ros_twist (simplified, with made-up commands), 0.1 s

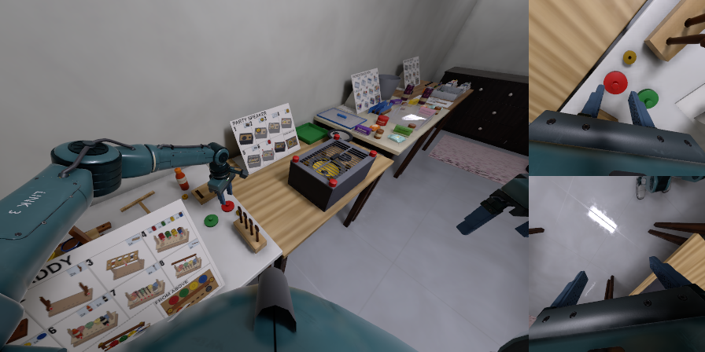R 325 -462 283, 0 0 -100, 0 100 0, 110. L 571 174 70, 0 0 -100, -95 33 0, 44. Base. Camera 112 4 606, 74 3 -67, 4 -100 0

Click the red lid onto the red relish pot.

right_twist: {linear: {x: 0.000, y: 0.000, z: 0.000}, angular: {x: 0.00, y: 0.00, z: 0.00}}
right_gripper: {position: 0.110}
left_twist: {linear: {x: 0.009, y: 0.010, z: -0.061}, angular: {x: 0.00, y: 0.00, z: 0.00}}
left_gripper: {position: 0.044}
cmd_vel: {linear: {x: 0.000, y: 0.000}, angular: {z: 0.00}}
